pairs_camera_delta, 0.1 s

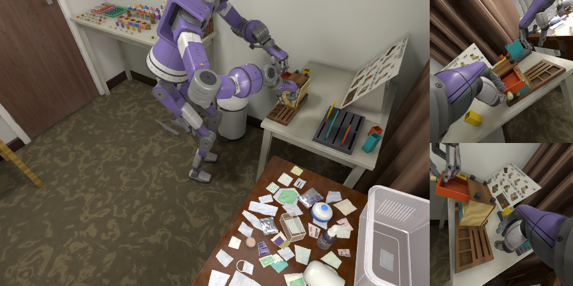R 329 -195 1140, 21 63 75, 94 -34 2, 17, tips 15 31 124, 24 63 125, 6 63 125, -10 40 66. L 334 -363 1282, 22 77 60, -73 -28 62, 0, tips 15 -39 124, 23 -53 125, 6 -54 125, -10 -43 56. Base. Camera 1590, -3 -68 -74

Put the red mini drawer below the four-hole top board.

R: position x=+0 y=+0 z=+0 grip=-1 thumb thumb_x=+0 thumb_y=+0 thumb_z=+0 index index_x=+0 index_y=-1 index_z=+0 middle middle_x=+0 middle_y=-1 middle_z=+0 ring ring_x=+0 ring_y=+0 ring_z=-1 | L: position x=-1 y=+4 z=-4 rotation rx=-0.1 ry=-2.0 rz=-2.3 thumb thumb_x=+2 thumb_y=-12 thumb_z=-4 index index_x=-1 index_y=+6 index_z=-3 middle middle_x=+0 middle_y=+5 middle_z=-2 ring ring_x=+0 ring_y=+0 ring_z=+0 | base forward=+0 left=+0 turn_left=+0.0
